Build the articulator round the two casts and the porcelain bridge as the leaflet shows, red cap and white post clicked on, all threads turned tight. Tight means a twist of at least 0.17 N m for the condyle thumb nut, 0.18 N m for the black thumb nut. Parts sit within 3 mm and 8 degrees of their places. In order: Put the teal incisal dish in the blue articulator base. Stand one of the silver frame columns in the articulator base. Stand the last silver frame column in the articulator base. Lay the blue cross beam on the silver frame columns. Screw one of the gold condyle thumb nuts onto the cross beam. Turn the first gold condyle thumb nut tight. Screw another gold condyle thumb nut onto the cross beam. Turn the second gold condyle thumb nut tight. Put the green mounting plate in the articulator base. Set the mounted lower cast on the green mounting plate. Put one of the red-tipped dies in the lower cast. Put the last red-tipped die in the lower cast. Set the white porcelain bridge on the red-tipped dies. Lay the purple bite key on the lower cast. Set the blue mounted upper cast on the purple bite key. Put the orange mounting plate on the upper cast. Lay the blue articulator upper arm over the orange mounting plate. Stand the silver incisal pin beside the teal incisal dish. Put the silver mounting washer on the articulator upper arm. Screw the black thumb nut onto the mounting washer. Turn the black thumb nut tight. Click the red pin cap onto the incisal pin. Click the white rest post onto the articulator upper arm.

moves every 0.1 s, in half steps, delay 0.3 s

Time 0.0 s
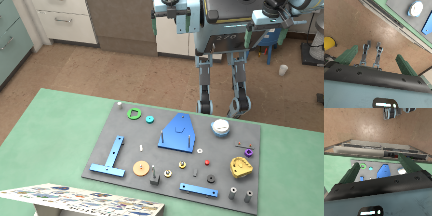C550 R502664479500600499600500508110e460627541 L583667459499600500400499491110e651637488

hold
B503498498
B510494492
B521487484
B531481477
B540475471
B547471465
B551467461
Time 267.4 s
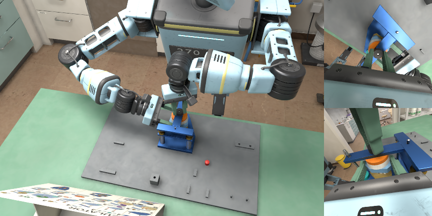C550 R509713412594527478478499403064e401691476 L507702412500600498402499480025e583652399

L499502502501512498500
L499502502501512498500
L500502500500512500500
L499502502500512500500
L499502502501510498500
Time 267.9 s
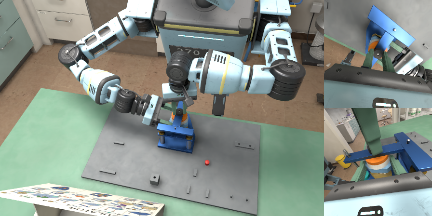C550 R509713412594527478478499403064e401691476 L507702412500600498400499491025e583652399

L499502502501510498500
R500500500500500500500 L500500500500498500500
hold
hold
hold
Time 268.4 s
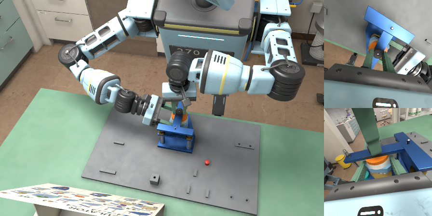C550 R509713412594527478477499403064e401691476 L507702412500600498400500500025e583653399

hold
L500500500500524500500
L502500501500546500500
L499500502500536500500
L499500502
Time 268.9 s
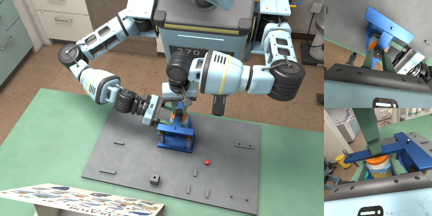C550 R509713412594527478477499403064e401691476 L507702412500600498400500500025e583653399

hold
hold
R500500500500500500511 L499500502500504500513
hold
hold
L500500500500500500500
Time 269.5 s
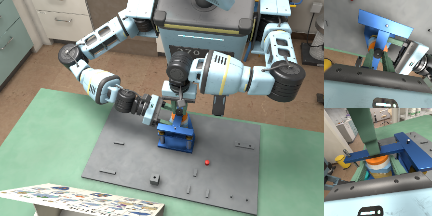C550 R509713412594527478477499403064e401691476 L507702412499600498402500519025e583654399

R495498503 L501498498
R486496504 L501496498
R470492507 L500490500
R452486511 L500482500
R438480515 L504478495
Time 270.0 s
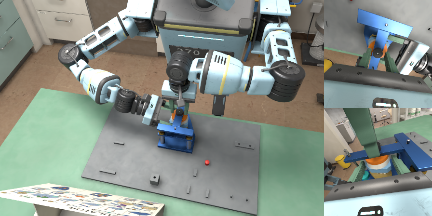C550 R508713412594527478477499403075e401691477 L507702412499600498402500520038e583654399

R433478517501498503500 L510478484
R432472515502498511500 L522482465500500500496
R432462513506500525500 L538490445
R438450515510498539500 L550498426500502500500
R444440515513498555500 L558504416
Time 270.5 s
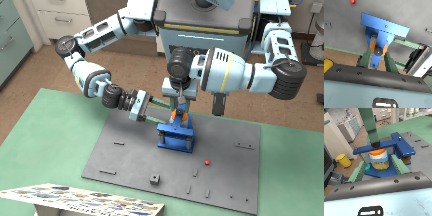C550 R495709415593528478477499403075e396687487 L508698411499600498402500520038e584652399

R443444512514500560500 L559510414503502499500
R440458509513502555500 L556516416
R430478512513500549500e502456488 L548532428501502498500
R413490515513498549500 L538552443
R397498518514498553500 L526570462
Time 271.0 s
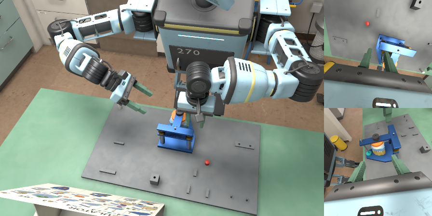C550 R478695419575563482478499402075e392670491 L521697391499600499402499522034e597654398

R384498520514500560500 L517580476e515534499
R381498521514500560500 L509574486
R385496520514498558500 L505554491
R408496517512498546500 L503530497
R435496512508500532500
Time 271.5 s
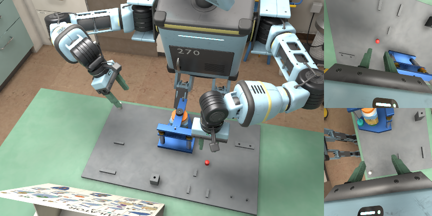C550 R453692423537593491477499403075e392662491 L530712378500600500403500523034e605662397

R464500507506500521500 L500502500500502500500
R487500502
hold
hold
hold
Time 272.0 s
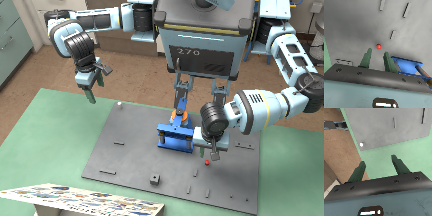C550 R432691427501600499477499403075e392659491 L531720376500600500403500523034e605666397

L498512499
L495526496498500499500
L496542494
L497546495
L501540498
R500500500 L500524500
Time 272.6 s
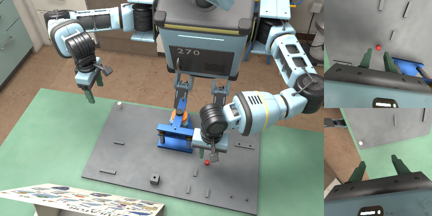C550 R432691427500600499477499403075e392659490 L530723376500600499403500523034e605667397

L500510500
hold
hold
L500500500500500500466
hold
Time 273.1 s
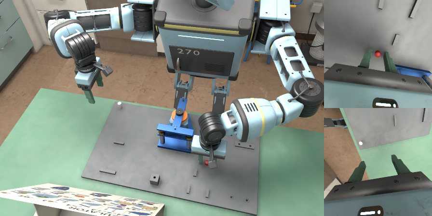C550 R432691427500600499478499403075e392659490 L530731375500600499403501523034e604671397

hold
hold
hold
hold
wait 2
L500490500
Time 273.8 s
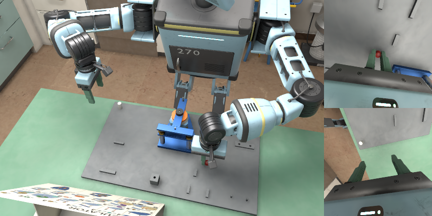C550 R432691427500600499478499403075e392659490 L530731375500600499403501523014e604671397

L500478500
L499460504
L497444508
L492426516
L488418530
L484416541
L480420552
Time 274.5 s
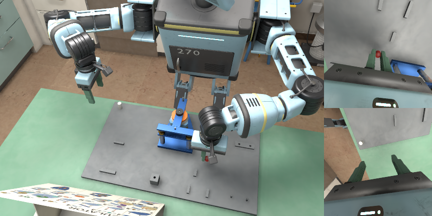C550 R432691427500600499478499403075e392659490 L530723376500600499403501523014e604667397

L474436565e484460503
L471452574e478464503
L467470586
L464482593
L463488597
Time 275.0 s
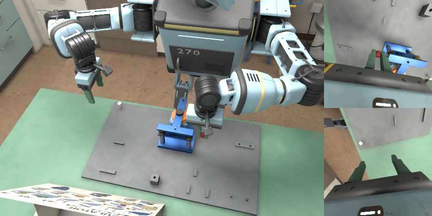C550 R432691427500600499478499403075e392659490 L525702388500600498403501523014e601656398

L463490595
L465494590
L470498581
L478500558
L486502535
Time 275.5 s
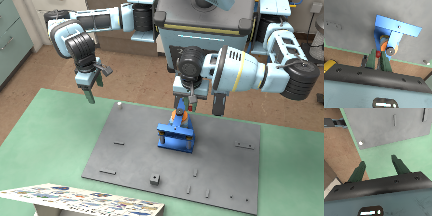C550 R432691427500600499478500403075e392659490 L516697413501600498403501523014e590651398

L494502517
L498502506
L500500500
hold
hold
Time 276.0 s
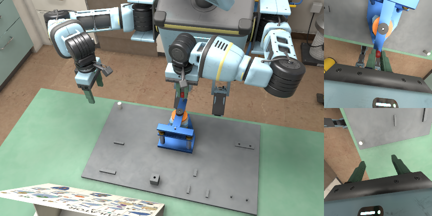C550 R432691427500600499478499403075e392659490 L510697427501600499403501524014e582650400

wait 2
L500502500499500502500
L503506499497500503500
L504510499
hold
L500506500
L500506500
L500506500
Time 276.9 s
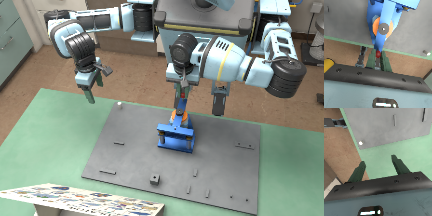C550 R432691427500600499478499403075e392659490 L511698427499600497403500523014e583650399

L500506500e502496501
L500506500
L500508500
L500510500
hold
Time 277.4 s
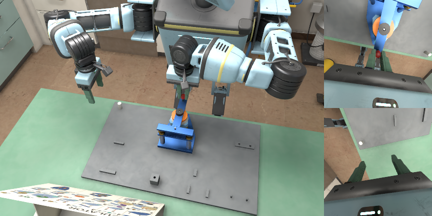C550 R432691427500600499478499403075e392659490 L511699427499600497403500523014e583651399

hold
L500502500
L500504500
L500506500
L500508500
L500510500
hold
L500510500
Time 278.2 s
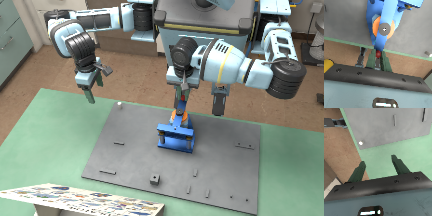C550 R432691427500600499478499403075e392659490 L511701427499600497403500524014e583651399

hold
hold
L500506500
L500502500500500500511
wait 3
R500502500 L500498500
R504510506 L500494500
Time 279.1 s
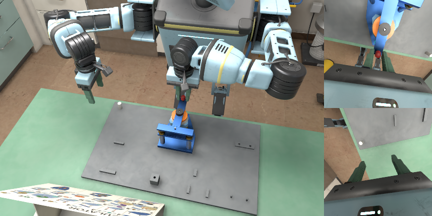C550 R432691427500600499478500403075e392659490 L511701427499600497403500523025e583651399

R511522512500500500460 L500490500
R521542524500500500460 L500482500
R530560536500502500460 L503474499
R536570542e497514522 L515474492
R540576545e497514520 L532476486
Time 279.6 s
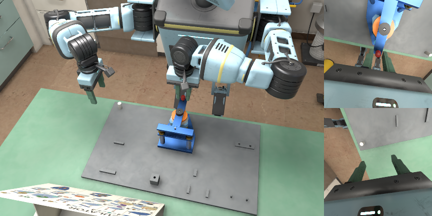C550 R433694429500600499478499403066e392659491 L511700427499600497403500523025e583651399

R538572543500502500500 L558484471
R536566538 L581492460
R527546526 L596492454
R517530518 L601496452503500499500e611510508
R508514509 L603496451e612510517
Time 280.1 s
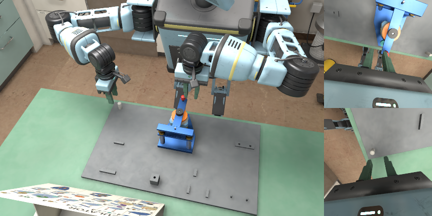C550 R443714440500600499476499403034e391664496 L520694422499600497403500524025e591649399

L603496451e610514525
L601496452e604516531
L601496452501500498500e599514538
L603498452e591514543
L603496451e587516549
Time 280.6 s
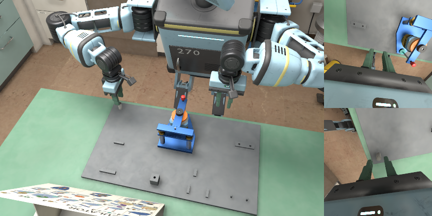C550 R446719443500600499476499403034e391666497 L548692409499600498403499524025e621652402

L596496452e574512548
L586498457501498498500
L563498469
L542500481
L520498490
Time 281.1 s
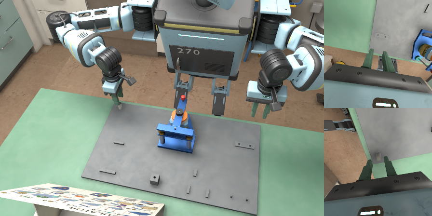C550 R446719443500600499476499403034e391666497 L574691396499600498403499524025e646656414

hold
hold
hold
R500510500
R498522499
R498532499499500502500
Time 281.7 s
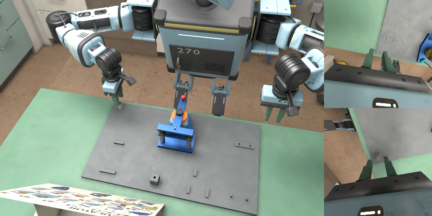C550 R446719443500600499476499403034e391666497 L582691392500600499403500523025e652658419

R498538499
R500530500
R498518499
hold
R500502500
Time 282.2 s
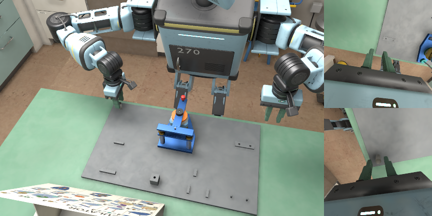C550 R446725443499600499476499403034e391668497 L582691392500600499403500523025e652658419

R500500500500500500466
hold
hold
hold
hold
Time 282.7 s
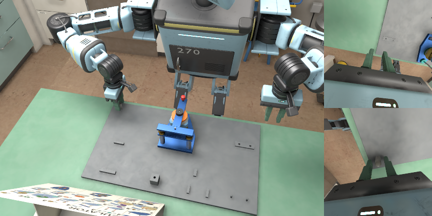C550 R446728443499600499476499403027e391669497 L582691392500600499403500523025e652658419

hold
R500496500
R503492499
R509484492
R518476485
R536468470
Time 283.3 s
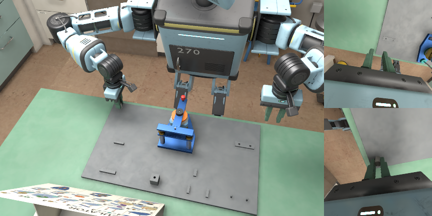C550 R446727443499600499476499403014e391669497 L582691392500600499403500523025e652658419

R553460457
R563456445e528482404
R569456439e536476400
R572454436
R574452437
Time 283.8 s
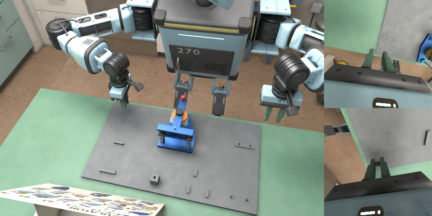C550 R455719435499600499476499403014e393667486 L582691392500600499403500523025e652658419

R572452438
R572454438
R572456438
R574456437e572468431
R575460435498502499500
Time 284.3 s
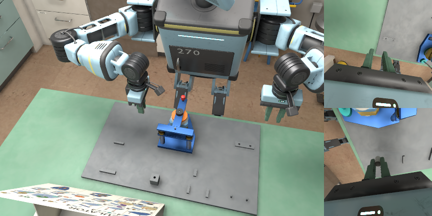C550 R474706419499600499476499403014e406661459 L582691392500600499403500523025e652658419

R572468436
R569480439
R563488445
R545496460
R528500474
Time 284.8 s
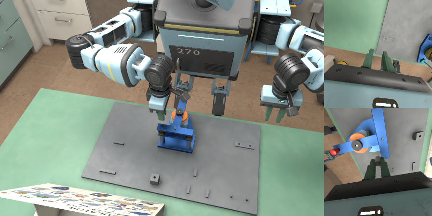C550 R494696401499600499475499403014e426654441 L582691392500600499403500523025e652658419

R513502487
hold
hold
hold
hold
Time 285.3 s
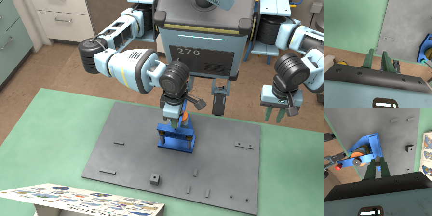C550 R503695394499600499475498403014e438653434 L582691392500600499403500523025e652658419

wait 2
R500502500
R499508502502500501500
R499510504
R499508502
R500506500
R500506500
R500506500
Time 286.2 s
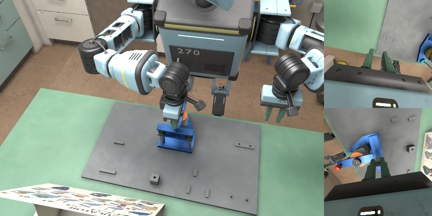C550 R503696394499600499475499403014e438654434 L582691392500600499403500523025e652658419

R500506500
R500506500
R500508500
R500508500
R500504500
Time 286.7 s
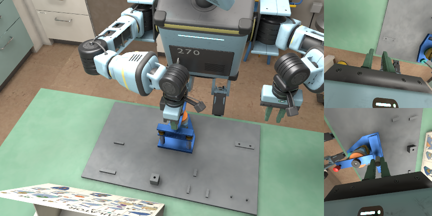C550 R503698394499600499475499403014e438654434 L582691392500600499403500523025e652658419

hold
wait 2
R500502500
R500504500
R500504500
R500506500
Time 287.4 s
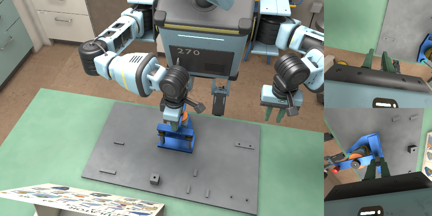C550 R503699394499600499475499403014e438655434 L582691392500600499403500523025e652658419

R500508500
R500510500
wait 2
R500504500
R500502500500500500512
hold
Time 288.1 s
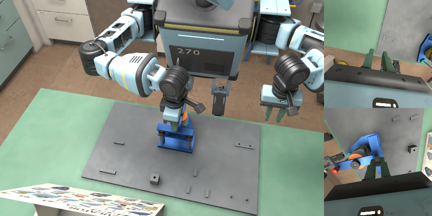C550 R502700394499600499475499403014e438655434 L582691393500600499403500523025e652658419

R500500500
hold
hold
R500494500
R501488498
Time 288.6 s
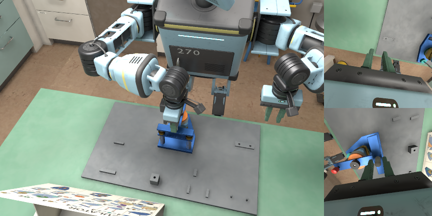C550 R502700394499600499475499403026e438656434 L582691392500600499403500523025e652658419

R500476500
R501466503
R504460508
R507458517500500500540
R513448536500500500540
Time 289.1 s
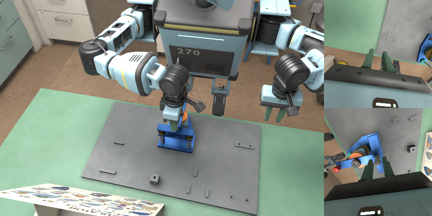C550 R503697394499600499475499403026e438654434 L582691392500600499403500523025e652658419

R520440553500500500540e503454510
R526430566500500500537e502428520
R528430573e503432522
R527432570e509444518
R523444563
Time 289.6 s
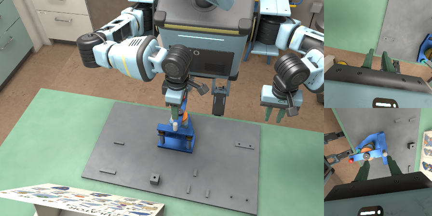C550 R505684402499600499475499403057e439646436 L582691392500600499403500523025e652658419

R517456544
R512472527501500498500
R506488513
R501496504
hold
